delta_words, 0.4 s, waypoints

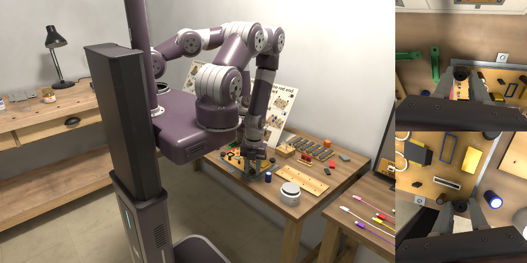R 188 638 848, 1 100 1, 92 0 -39, 33. L 184 636 1066, 0 100 0, 52 0 -85, 33. Base. Camera 678, -2 47 88, 100 5 0

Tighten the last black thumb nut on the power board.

R right 2 down 1 away 1 L right 0 B500500500
